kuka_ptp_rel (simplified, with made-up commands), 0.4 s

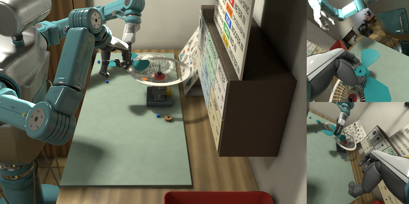R joints 114 44 -49 107 98 -98 23, 468 -164 1145, 0 0 -100, 71 71 0, 40, tips 15 9 115, 15 84 117, 6 44 74. L joints 103 51 -64 98 120 -88 -41, 481 191 1021, -1 -1 -100, 7 100 -1, 33, tips 15 -22 124, 24 -70 125, 6 -70 125. Torso joints 191. Base. Camera 573 -1144 1671, 1 84 -54, 100 -1 1

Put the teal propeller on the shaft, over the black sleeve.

R: PTP_REL {A1 -0.06, A2 0.04, A3 -0.01, A4 0.09, A5 -0.01, A6 0.04, A7 0.03}
R: GRIP(39.3)
L: PTP_REL {A1 4.25, A2 -13.83, A3 -2.58, A4 -30.39, A5 -3.69, A6 -7.20, A7 -14.55}
L: GRIP(18.2)
L: SET_thumb({thumb_x 1.6, thumb_y 0.1, thumb_z -0.2})
